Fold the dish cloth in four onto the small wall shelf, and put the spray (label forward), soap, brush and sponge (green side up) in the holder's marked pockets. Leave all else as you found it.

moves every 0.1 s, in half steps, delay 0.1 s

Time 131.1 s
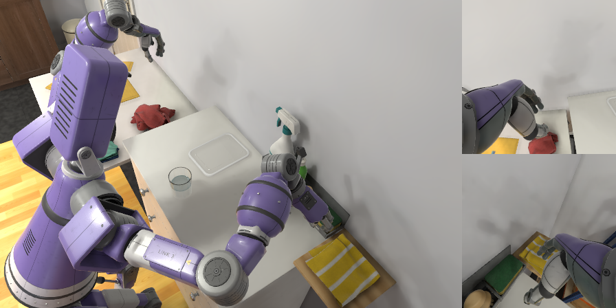C548 R561703378516595527572507431078t515500625i524594625m506593625r490540566e499672320 L434670526507600495447500415032t515477624i523430626m506430625r490460566e361672507

R451468468493462505500
R453470472493464505500
R459472473492468503500
R469478480495476503500
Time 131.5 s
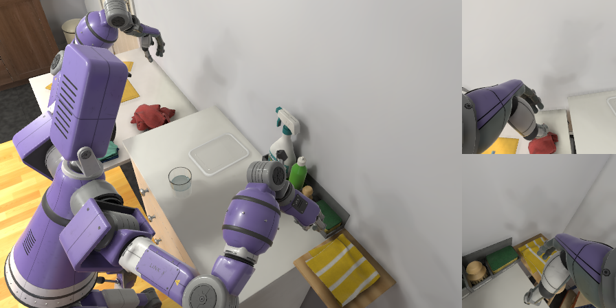C548 R550696372508596526588506452078t515500625i524594625m506593625r490540566e493676309 L434670526507600495447500415032t515477624i523430626m506430625r490460566e361672507

R479486488497484502500
R491494494
R498498497
hold
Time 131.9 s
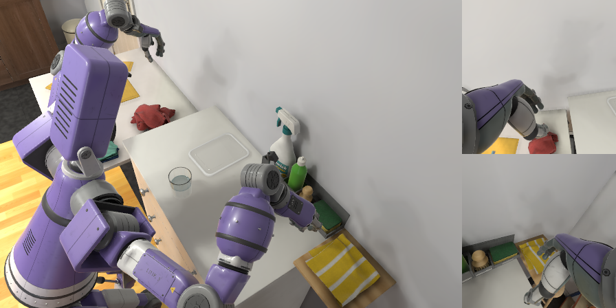C548 R546693369504597524592506461078t515500625i524594625m506593625r490540566e491677306 L434670526507600495447500415032t515477624i523430626m506430625r490460566e361672507

hold
hold
hold
hold
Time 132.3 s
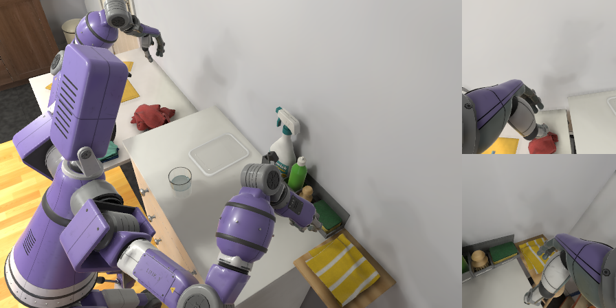C548 R546693369504597524592506461078t515500625i524594625m506593625r490540566e491677306 L434670526507600495447500415032t515477624i523430626m506430625r490460566e361672507

hold
hold
hold
hold
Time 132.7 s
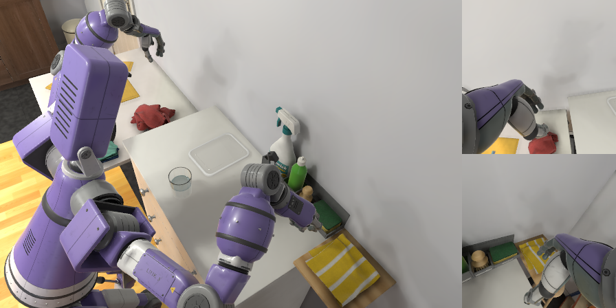C548 R546693369504597524592506461078t515500625i524594625m506593625r490540566e491677306 L434670526507600495447500415032t515477624i523430626m506430625r490460566e361672507

done
